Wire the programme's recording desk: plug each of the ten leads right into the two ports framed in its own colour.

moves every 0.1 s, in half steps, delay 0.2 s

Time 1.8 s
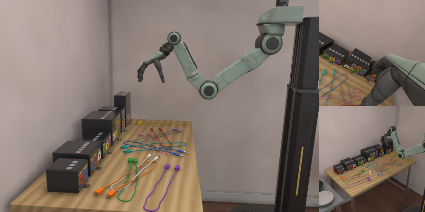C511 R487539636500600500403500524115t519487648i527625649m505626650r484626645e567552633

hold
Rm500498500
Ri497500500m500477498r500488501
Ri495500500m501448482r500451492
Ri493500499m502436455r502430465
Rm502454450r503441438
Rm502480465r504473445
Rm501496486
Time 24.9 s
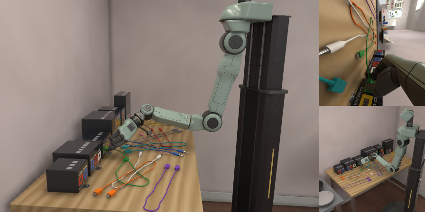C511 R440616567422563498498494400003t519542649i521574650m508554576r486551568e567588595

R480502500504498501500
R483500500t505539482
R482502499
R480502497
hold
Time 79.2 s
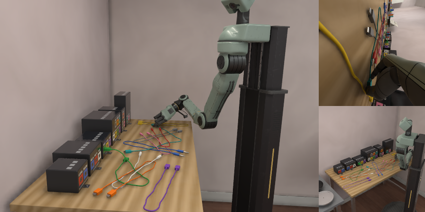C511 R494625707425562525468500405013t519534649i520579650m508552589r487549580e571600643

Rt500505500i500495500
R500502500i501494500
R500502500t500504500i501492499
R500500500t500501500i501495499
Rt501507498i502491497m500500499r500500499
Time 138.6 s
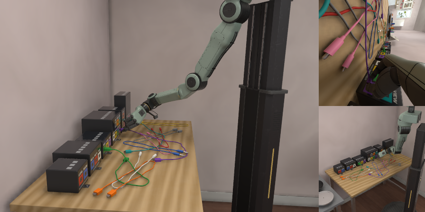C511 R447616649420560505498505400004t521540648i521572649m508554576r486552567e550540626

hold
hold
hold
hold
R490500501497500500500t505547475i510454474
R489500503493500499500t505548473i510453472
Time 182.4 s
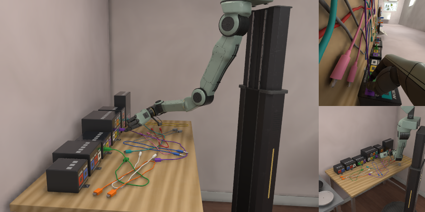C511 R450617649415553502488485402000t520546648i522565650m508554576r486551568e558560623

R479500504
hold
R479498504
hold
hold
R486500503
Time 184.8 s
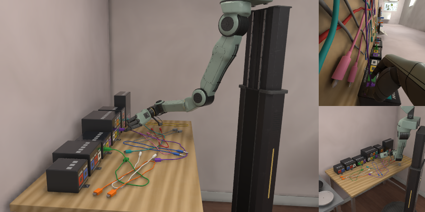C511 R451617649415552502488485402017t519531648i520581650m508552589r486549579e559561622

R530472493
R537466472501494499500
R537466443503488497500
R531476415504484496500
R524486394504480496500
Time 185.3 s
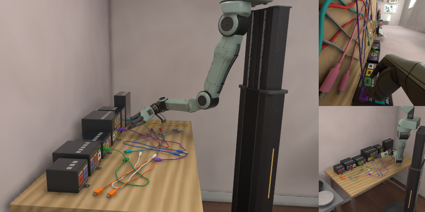C511 R458611645415553500491486401016t519531648i520581650m508552589r486549580e565564617

R518494385504478496500
R514496384504478496500
R511498384506478494500
R511500384504478496500
R511504392504478496500
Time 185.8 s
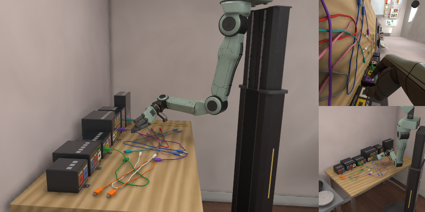C511 R464608614419558488509491401016t519532648i520581650m508552589r486549580e574568604

R510506402504480496500
R508510418503482497500
R506518438501486499500
R503524463
R501524487500496500500
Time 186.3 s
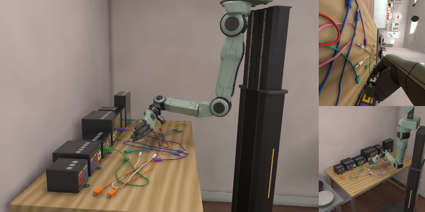C511 R468610587425562477526496403016t519532648i520581650m508552589r486549580e579569597

R500516497
hold
hold
hold
R497510500500502500500t500501500i500499500
R492522500t500503500i500498500
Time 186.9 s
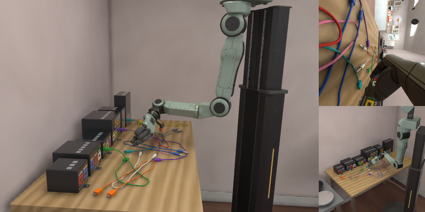C511 R468614584425562475528496404016t519532648i520581650m508552589r486549580e579569597

R487530499t500501500i500501500
R487532499499502501500i499500500
R490530499t500506499i500494499m500500498r500500498
R496526499t500499500i500501500m500500501r501500500
R500520500t500501500i500500501m500500501
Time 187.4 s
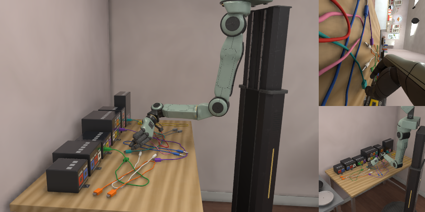C511 R465621583425561476527495404015t519533648i520581650m508552589r486549580e576568598

R501514499t500497501r500500501
hold
R500504500t502497501
hold
Ri500500499
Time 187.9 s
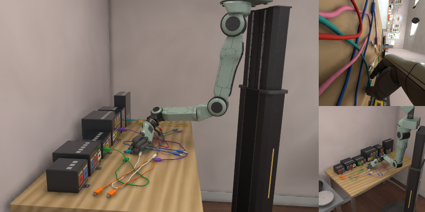C511 R465625583424561476527495404013t517534648i520580651m508552590r487549580e575568598

Rt502500500i500496499
Rt502504501i500494500
Rt502504500i500496500
R500502500t502505500i501495500
Rt502506500i501493500
hold
Rt502501499i501497499
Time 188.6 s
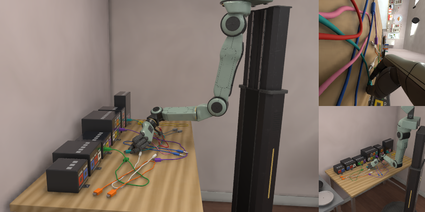C511 R465625583424561476527495404008t518537649i521576650m508552590r487549580e575568598

Rt502506498i501493497m500500498r500500499
Rt502511496i502487495m500499496r500500496
Rt503514496i503485495
Rm500500496r500500496
R500502500i502486496m500500496r500500497
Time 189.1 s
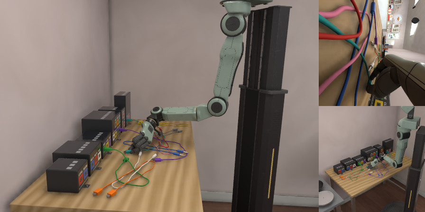C511 R465625583424561476527495404004t518540648i521574650m508552587r487549577e575568598

R500500500m500500496r500500497
R500494500m500500496r500501497
R500490500t502511497i502488497m500500496r500501497
R500484500t501507498i501493498m500500496r500501497
R501478499t501506498i501494498r500501497
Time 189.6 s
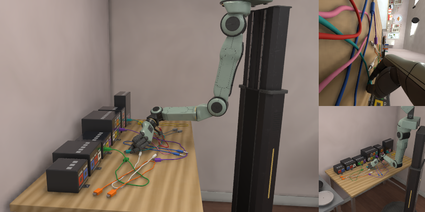C511 R465624583425561476527495404004t519540648i521573650m508552582r487549572e575568598

R501474499t501506499m500501498r500501498
R500474500
R499476501
R499480501
R500486500
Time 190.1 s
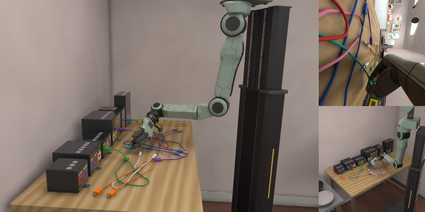C511 R465618583425561476527495404006t518539649i521573650m508553577r487551569e577568598

R500490500
R500494500
hold
hold
R500482503t501508497i501493498
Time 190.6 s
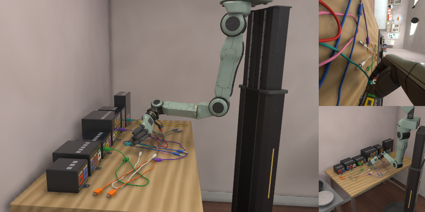C511 R465615583425561476527495404006t518539649i521573650m508553577r487551569e577568598

R503462508500502500500t501510497i501492498m500501500
R511456531500506500500m500501499r500501499
R520456557500510500500i501491498
R521460578501512499500t502511497i502489497
R520466593501514499500t502513497i502487496
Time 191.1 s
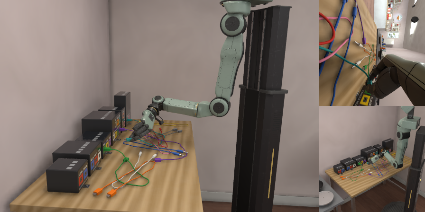C511 R466608587424561478525495403006t518539648i521574650m508554577r486551568e579569597

R510474603499516499500t502515496i502485495
R502480606499516499500t502517495i502483494
R496486609501516499500t502519494i503481493
R490488609501516499500t503520493i504480493
R485492609500516497500m500500499
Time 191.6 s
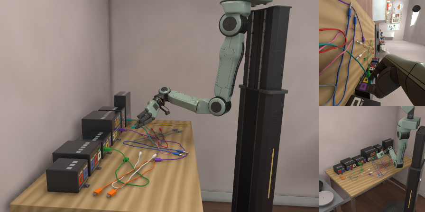C511 R470599613422562488512495401005t518540648i521573650m508554576r486552568e577568601

R476496606500518497500i503481493
R463504593501516499500
R455508576501514499500
R451510550
R451512524503504500500
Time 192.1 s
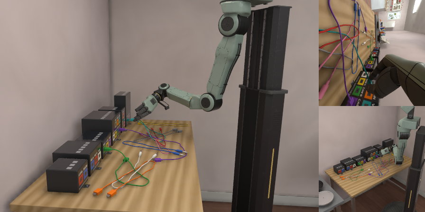C511 R464598642422563499497494400004t518540648i521573650m509554575r486552568e567565614

R460510509
R473506501
R487502501500502500500t503516495i503483494
R497500500t502510498i502489497r500500499
Rt501508498i501491497
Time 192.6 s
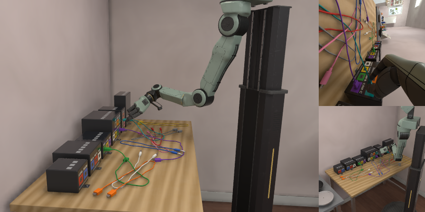C511 R452601649422563502493495400004t518540648i521573650m509554575r486552568e559561621

hold
Rt501510497i501489497
R494498503497498497500t502512496i502488496
R492498506494496497500
R490500504t501513496i502486496
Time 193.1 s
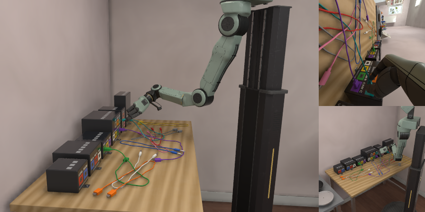C511 R452601649423563503492495400005t518540648i521574650m509554575r487552567e558561622

R492500503t501512497i502488497
R496500499
R499500496i502487496
R496500496
hold
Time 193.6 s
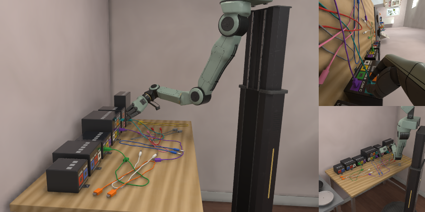C511 R450601650423564500494492400005t518540648i521574650m509554575r487552567e556559623

R499500499
R499500499t502513496i502486496
Rt502512496i502487496
R496500501
Rt501512497
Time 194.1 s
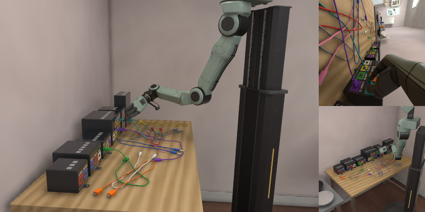C511 R449601649423564500494493400005t518540648i521573650m509554575r487552567e556559623

R497500503t501513496i502486495
Rt501516495i503483494
Rt501519494i503481494
Rt502522492i504479492
Rt503524491i504476491
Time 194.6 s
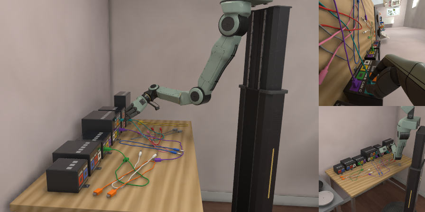C511 R449601650423564500494492400005t519540648i521573650m509554575r487552567e555559623

Rt503527490i504473489
hold
hold
Rt504526490
hold
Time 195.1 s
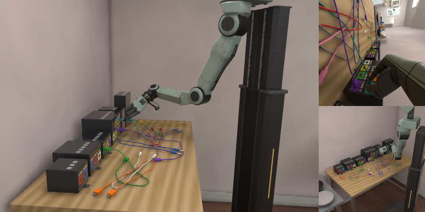C511 R449601650423564500494492400004t518540648i521573650m509554575r487552567e555559623

hold
hold
hold
hold
hold
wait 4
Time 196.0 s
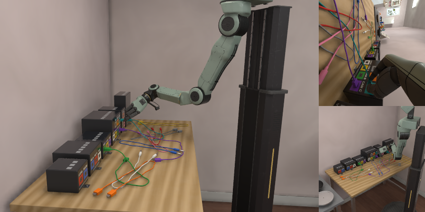C511 R449601650423564500494492400004t518540648i521573650m509554575r487552567e555559623

hold
R496500501499498499500t506534486i506466485r500500501
R493500504t506536484i506465483
R492500506499496501500
R490500504499496501500t507536484i506465483
R490500504500496500500
